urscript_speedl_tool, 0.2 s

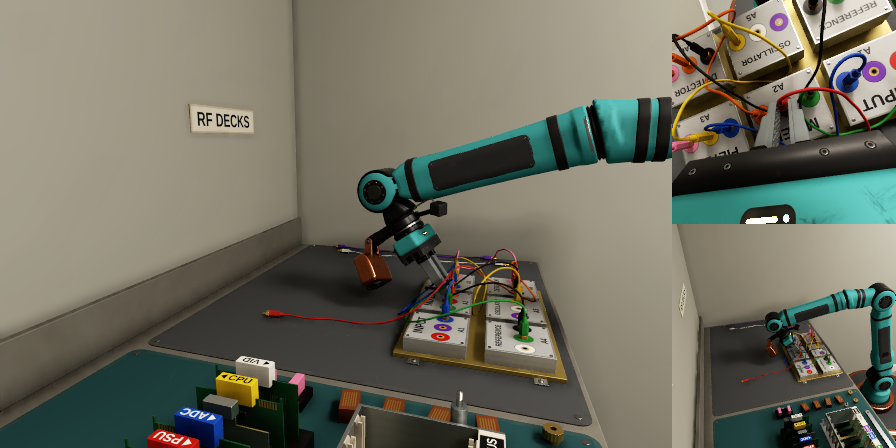R 209 281 794, 52 81 -28, -49 1 -87, 12. Base. Camera 342, 0 19 98, 100 1 0

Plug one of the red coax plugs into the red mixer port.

speedl(in_tool([-0.002, 0.000, 0.006, 0.00, 0.00, 0.00]), a=5)
rq_move(254)
set_base([0.000, 0.000, 0.00])
